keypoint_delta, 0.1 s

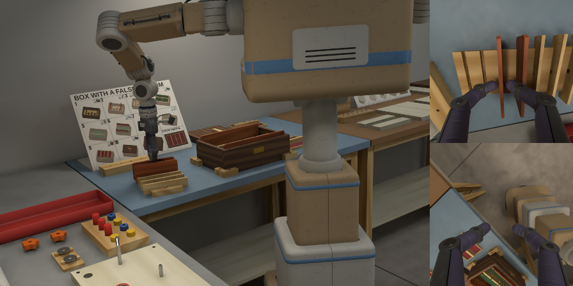R 502 308 1687, 0 100 0, -13 0 -99, 34, tips 0 -25 146, 0 25 147. L -240 491 1598, 0 100 -1, 35 -1 -94, 13, tips 0 16 146, 0 -14 146. Base. Camera 1381, -2 27 96, 100 7 0

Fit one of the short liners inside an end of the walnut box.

R500500500500500504499500495t500499501i500501500 L500500500498500506502500495t500496500i500504500 B500500500
